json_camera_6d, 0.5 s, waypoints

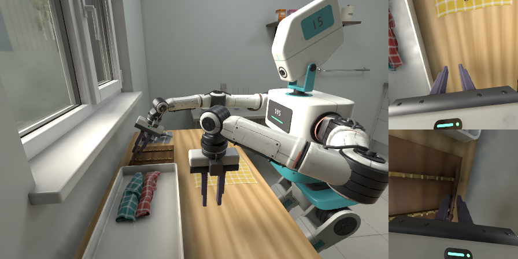R -280 106 1017, -48 84 26, -87 -43 -25, 21. L 51 210 614, 0 91 42, 100 -4 9, 32. Base. Camera 485, -1 -94 -34
{"right": {"position": [-0.280, 0.106, 1.017], "rotation": [0.100, 0.345, -0.933, -0.869, -0.427, -0.251], "gripper": 0.021}, "left": {"position": [0.051, 0.210, 0.614], "rotation": [-0.095, -0.422, 0.902, 0.996, -0.041, 0.086], "gripper": 0.032}, "base": [0.000, 0.000, 0.000]}

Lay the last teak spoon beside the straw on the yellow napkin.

{"right": {"position": [-0.288, 0.119, 1.022], "rotation": [0.099, 0.346, -0.933, -0.868, -0.429, -0.251], "gripper": 0.021}, "left": {"position": [0.051, 0.210, 0.614], "rotation": [-0.095, -0.422, 0.902, 0.996, -0.041, 0.086], "gripper": 0.032}, "base": [0.000, 0.000, 0.000]}
